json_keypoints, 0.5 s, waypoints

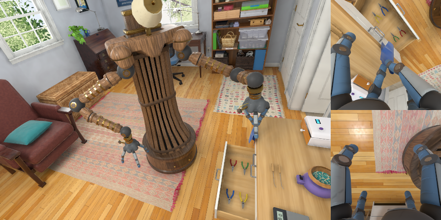R 291 -400 517, 0 0 -100, 0 100 0, 195, tips 0 -110 179, 109 0 179, 0 109 179, -109 0 179. L 777 327 895, 11 11 -99, -70 -70 -15, 0, tips 0 9 182, 116 0 177, 0 -8 183, -116 0 177. Camera 1330 -375 1632, -78 23 -58, 39 91 -16
{"right": {"points": [290.7, -399.5, 636.8, 290.5, -507.3, 516.9, 290.5, -291.9, 516.7], "thumb": [0.0, -109.6, 178.9], "index": [109.4, 0.0, 179.0], "middle": [0.0, 109.4, 179.0], "ring": [-109.4, 0.0, 179.0]}, "left": {"points": [764.0, 313.4, 1013.9, 769.8, 319.5, 893.7, 783.7, 333.5, 896.8], "thumb": [0.0, 9.3, 182.5], "index": [115.8, 0.0, 176.9], "middle": [0.1, -8.4, 183.1], "ring": [-115.6, 0.0, 176.8]}}

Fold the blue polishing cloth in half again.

{"right": {"points": [290.7, -399.4, 636.7, 290.5, -507.2, 516.8, 290.6, -291.8, 516.6]}, "left": {"points": [794.6, 352.4, 1017.7, 792.2, 349.8, 897.4, 806.3, 364.0, 898.4], "thumb": [0.0, -10.5, 171.4], "index": [116.1, 0.0, 176.3], "middle": [0.1, 17.8, 168.4], "ring": [-115.3, 0.0, 177.0]}}
